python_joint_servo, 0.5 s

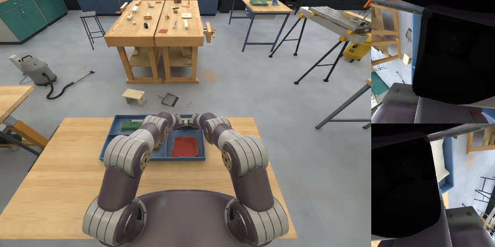R joints -16 56 51 32 -51 11 -27, 646 -59 883, 56 1 -83, 83 0 56, 6. L joints -16 56 49 36 -55 11 -21, 643 54 882, 56 0 -83, -83 -1 -56, 4. Torso joints 820. Base. Head 0 52. Camera 20 0 1689, 61 0 -79, 0 -100 0
right.servo_j([-0.274, 0.974, 0.896, 0.564, -0.887, 0.189, -0.469])
right.gripper.move(0.006)
left.servo_j([-0.287, 0.983, 0.848, 0.625, -0.961, 0.190, -0.373])
left.gripper.move(0.004)
torso.move(0.820)
base.move(0.000, 0.000, 0.000)
head.move(0.000, 0.909)

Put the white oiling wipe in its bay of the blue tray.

right.servo_j([-0.285, 0.953, 1.061, 0.435, -0.966, 0.187, -0.381])
left.servo_j([-0.297, 0.953, 1.020, 0.498, -1.041, 0.189, -0.284])
left.gripper.move(0.006)
